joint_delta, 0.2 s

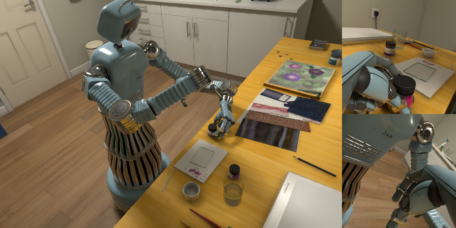R joints 91 43 -51 82 -46 102 104, 437 1 203, 0 0 -100, -83 56 0, 44, tips 16 60 127, 25 120 127, 6 120 127, -11 121 122, -28 124 106. L joints 34 33 -5 90 92 -71 -5, 551 66 23, -46 -60 -66, -77 64 -5, 38, tips 16 -61 128, 26 -115 127, 7 -116 127, -9 -61 62, -21 -61 53. Torso joints 252. Camera 977 -716 819, -52 60 -61, 80 59 -10

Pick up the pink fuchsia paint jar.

Rt500499500i500500500m500500500r500500500l500500500 L509509502516504492522485t502483497i498513498m499513497r500500498l500500498
